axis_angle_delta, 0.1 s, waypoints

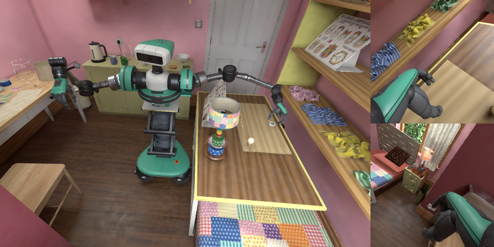R 417 -411 1149, 0 17 -99, 100 10 1, 39, tips 15 10 125, 15 83 126, 6 44 74, -10 40 66, -21 39 59. L 198 834 954, 6 -25 -97, -27 -94 22, 62, tips 15 -8 124, 24 -85 125, 7 -85 125, -10 -40 66, -21 -38 59. Base. Camera 1189 237 1705, -77 -2 -64, -6 100 3

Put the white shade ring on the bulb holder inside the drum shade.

right position: -0.1 0.0 0.1; rotation: 0.53 0.75 0.39 0.7; gripper: 3.9; thumb: 0.0 0.0 0.0; index: 0.0 0.1 0.0; middle: 0.0 0.0 0.0; ring: 0.0 0.0 0.0; little: 0.1 0.0 0.0
left position: -10.4 6.4 -9.0; rotation: 0.35 0.22 0.91 20.5; gripper: 6.2; thumb: 0.0 0.1 0.0; index: 0.0 0.0 0.0; middle: 0.0 0.0 0.0; ring: 0.0 0.0 -0.1; little: 0.0 0.0 -0.1
base: -0.1 0.1 0.0
